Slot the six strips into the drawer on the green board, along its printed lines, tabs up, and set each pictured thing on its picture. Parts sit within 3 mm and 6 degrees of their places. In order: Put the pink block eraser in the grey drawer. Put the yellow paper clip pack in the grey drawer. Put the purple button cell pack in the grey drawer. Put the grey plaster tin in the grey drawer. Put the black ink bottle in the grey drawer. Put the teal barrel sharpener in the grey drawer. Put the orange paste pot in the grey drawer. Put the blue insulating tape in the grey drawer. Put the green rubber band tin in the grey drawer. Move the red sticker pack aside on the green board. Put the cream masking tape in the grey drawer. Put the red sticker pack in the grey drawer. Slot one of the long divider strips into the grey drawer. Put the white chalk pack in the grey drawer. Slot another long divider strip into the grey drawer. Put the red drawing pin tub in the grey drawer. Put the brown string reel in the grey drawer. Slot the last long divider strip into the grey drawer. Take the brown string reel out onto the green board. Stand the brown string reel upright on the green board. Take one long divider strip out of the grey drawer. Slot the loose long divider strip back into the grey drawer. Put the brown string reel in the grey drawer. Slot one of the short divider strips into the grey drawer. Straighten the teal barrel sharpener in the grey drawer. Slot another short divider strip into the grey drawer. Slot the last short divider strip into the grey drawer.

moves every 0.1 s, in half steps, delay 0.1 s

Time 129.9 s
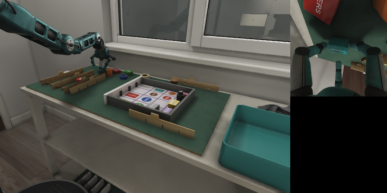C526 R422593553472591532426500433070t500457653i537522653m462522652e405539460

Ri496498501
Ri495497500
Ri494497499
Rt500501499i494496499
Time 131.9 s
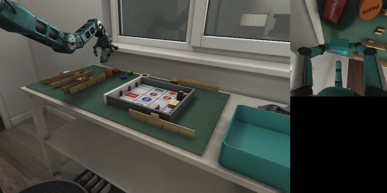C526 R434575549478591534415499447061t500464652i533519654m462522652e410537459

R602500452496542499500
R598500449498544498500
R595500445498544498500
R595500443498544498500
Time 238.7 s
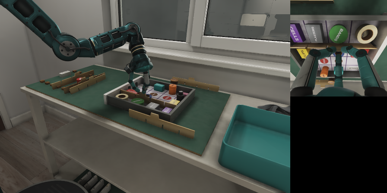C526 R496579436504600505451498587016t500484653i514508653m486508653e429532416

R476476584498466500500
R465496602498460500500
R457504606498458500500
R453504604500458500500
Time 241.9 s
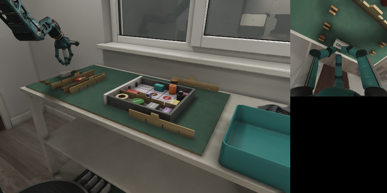C526 R373580533500600500448500415016t500484653i514508653m486508653e375523452

hold
R500500500
R500498500
Re500504502
Re500514502
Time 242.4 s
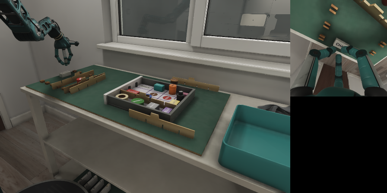C526 R373580533500600501448500415016t500484653i514508653m486508653e375523452

Re499526504
Re499532504
Re499534506
Re499534506
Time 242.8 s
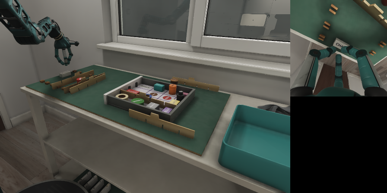C526 R373580533500600501448500415016t500484653i514508653m486508653e375529452

Re499532506
R500500500e499528506
Re499520506
R500502500e499514504
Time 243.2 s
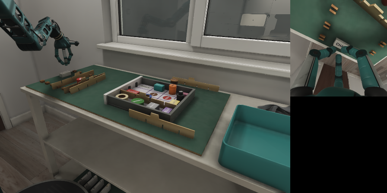C526 R373580533500600501448500415016t500484653i514508653m486508653e374535453

Re499506504
hold
hold
hold
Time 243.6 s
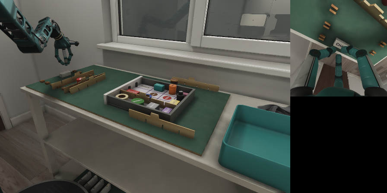C526 R373580533500600500448500415016t500484653i514508653m486508653e374536454

R500502500t500495500i504502500m496502500
R500504500t500490500i509505500m491505500
R500506500t500487500i511506500m489506500
R500508500500498500500t500491500
R498510500
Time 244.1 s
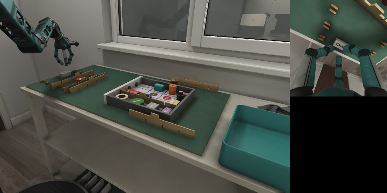C526 R373581533500600500448500415037t500472653i523513653m477513652e374536453

R498512500
R498512500500498500500
R500510500
R500510500
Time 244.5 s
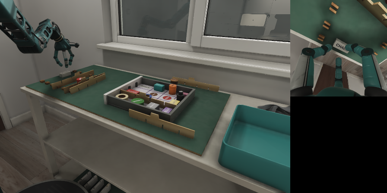C526 R373583533500600500449500414042t500470653i526515653m475515653e374536453

R500510500
R498512500498498500500
R498514500
R500526500
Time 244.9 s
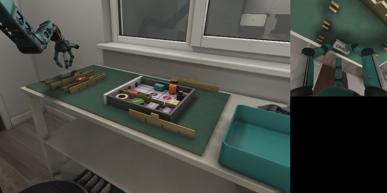C526 R373585533500600500450499413043t500470653i526515653m475515653e374536453

R500538500
R502542500
R500536500
R500526500
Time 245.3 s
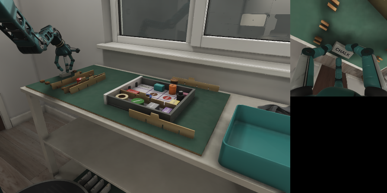C526 R373593533500600499450499413043t500470653i526515653m475515653e375537453

R500514500
R500506500
hold
hold
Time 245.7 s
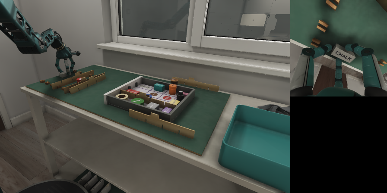C526 R373596533500600499450499413043t500470653i526515653m475515653e375537453

hold
Ri497498501m503498501
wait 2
Ri496498500m504498500
Ri495497500m504498500
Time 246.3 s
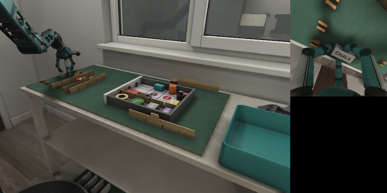C526 R373596533500600500450499413038t500470653i523513654m477513654e375537453

Ri495497499m504497499
Ri494497498m505497499
Ri494497498m505497499
hold
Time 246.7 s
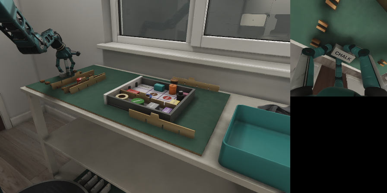C526 R373596533500600500450499413035t500470653i520512654m479512654e375537453

hold
R500494500
R500486500502500498500
R500468500
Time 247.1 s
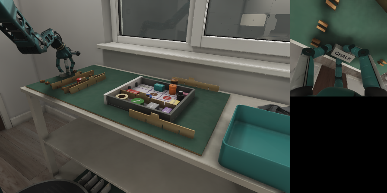C526 R373594533500600500450500413035t500470653i520512654m479512654e374537452

R502450500
R510428502500502500500
R527418502500508500500
R561438501500520500500
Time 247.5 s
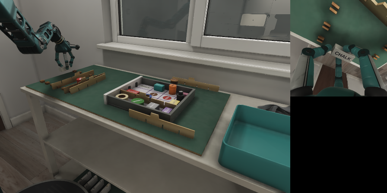C526 R376579533501600501447501415035t500470653i520512654m479512654e375536453

R595470500500530500500
R615492497498536500500
R618496492500536500500
R615500487500536500500
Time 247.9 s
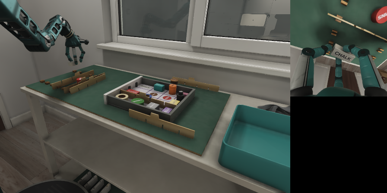C526 R396577533500600501430501429035t500470653i520512654m479512654e384535455

R614500481500536500500
R614498477500536500500
R613498473500536500500
R611500469500536500500
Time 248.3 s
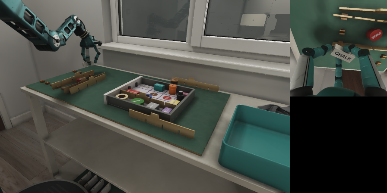C526 R422577528500600501412500452035t500470653i520512654m479512654e395534455

R610500465500538500500
R607498460500538500500
R607498456500536500500
R606500450500536498500
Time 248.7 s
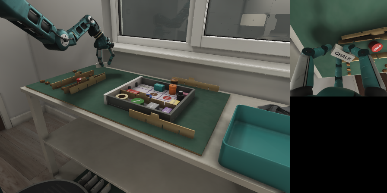C526 R442577521500600501404500473035t500470653i520512654m479512654e405533454

R603500446500536498500
R598500441500536500500
R598498437500536500500
R595498433500538500500
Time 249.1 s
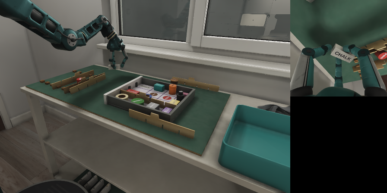C526 R463577509500600501400500499035t500470653i520512654m479512654e415532450

R593498429500538500500
R588500426498536500500
R585500422498536500500
R583500419500536500500
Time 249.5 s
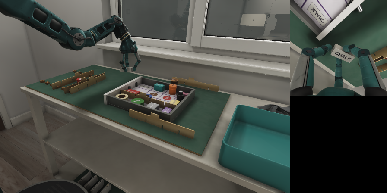C526 R481577494499600501403499525035t500470653i520512654m479512654e425530446

R578500415500536500500
R572504414500536500500
R563508420500532500500
R544512443500522498500
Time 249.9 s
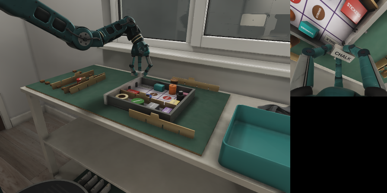C526 R498578475499600502413499550035t500470653i520512654m479512654e434529439

R524514468498512498500
R508510489498506500500
R502504498500502500500
hold
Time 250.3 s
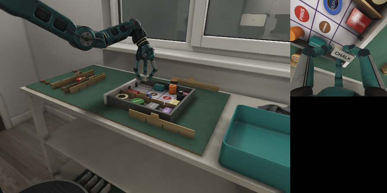C526 R500580473500600501415499553035t500470653i520512654m479512654e436528437

hold
R500508502
R503522504500498500500
R503538506
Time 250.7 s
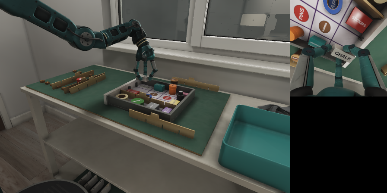C526 R500582473500600501415499553035t500470653i520512654m479512654e436528438

R503548504
R502548502
R500540502500500500500
R500526502
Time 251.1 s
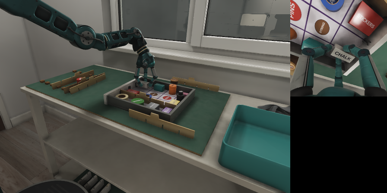C526 R500592473499600501415499552035t500470653i520512654m479512654e437527438

R500514502
R500506500
hold
hold
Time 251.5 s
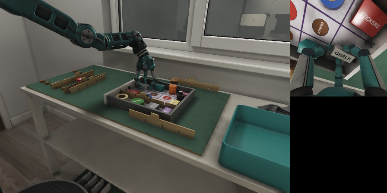C526 R500593474500600501415499552035t500470653i520512654m479512654e437526439

hold
Ri496498499m504498499
Ri499499500m501499500
Ri501500500m499500500
Rt500498500m499501500
Rt500497500i502501500m498501500
Rt500497500i502501500m498501500
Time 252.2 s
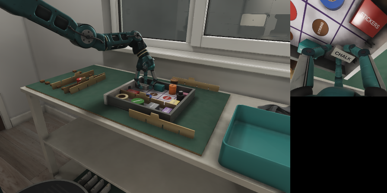C526 R500593474500600501415499552037t500469653i521512654m478513655e437526438

Ri502501500m498501500
R500500500t500501500i503502499m497502499
Rt500503500i503502499
Rt500504500i502501499m499501499
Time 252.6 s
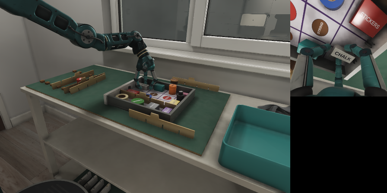C526 R500594474500600501415499552042t500468653i524514654m475514654e437526439

Rt500503500m500500499
Ri500500499
hold
R500494500
R500486500
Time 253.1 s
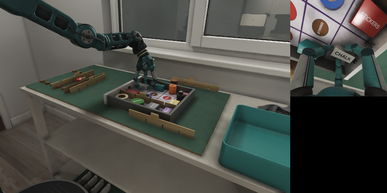C526 R500593474500600501415499552041t500471653i525514652m475514653e437526439

R500470500
R498454502500498500500
R486444512500496500500
R468444527500492500500
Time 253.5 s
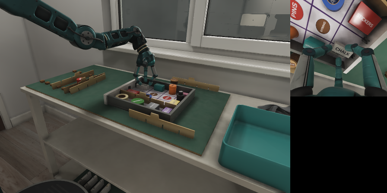C526 R500585474500600501414499551041t500471653i525514652m475514653e436528438

R442458545502484498500
R422476560502478498500
R409484564502476498500
R406480563502476498500
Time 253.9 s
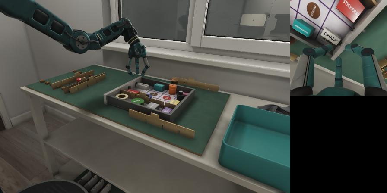C526 R485578485502600502408501539041t500471653i525514652m475514653e426533441

R405476557504476497500
R405472553504476497500
R402468549504476497500
R399466543502476500500
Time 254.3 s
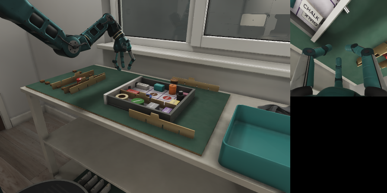C526 R465573496504600505403502523041t500471653i525514652m475514653e415538444

R399466539502476500500
R398466536504476499500
R395466530504474497500
R395468526504474497500
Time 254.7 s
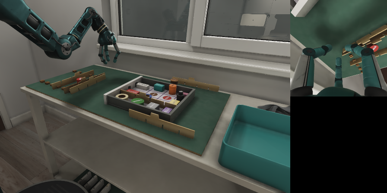C526 R441565504504600508400504503041t500471653i525514652m475514653e404541446

R392472520504474499500
R391474516504474499500
R392480510504474499500
R402486507504476499500
